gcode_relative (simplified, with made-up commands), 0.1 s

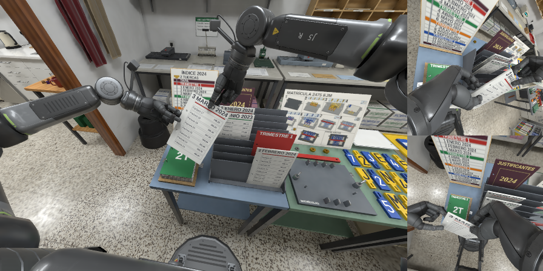R 461 42 355, -51 48 -71, 75 -14 -64, 0, tips 15 40 124, 24 53 126, 7 55 125, -10 42 56, -22 41 51. L 439 150 301, -32 -90 -28, -81 11 58, 18, tips 15 -28 124, 24 -60 125, 6 -62 125, -10 -41 66, -21 -40 59. Base. Head 8 45. Camera 73 13 602, 70 10 -71, 14 -99 0

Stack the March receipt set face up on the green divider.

T1 G91 G1 X0.4 Y0.1 Z-0.2
T2 G91 G1 X-0.1 Y-0.7 Z-0.4 A0.0 B0.0 C0.0 S9.9
T2 M100 (thumb) 0.0 -1.5 0.0
T2 M100 (index) 0.0 2.3 0.1
T2 M100 (middle) 0.0 1.7 0.0
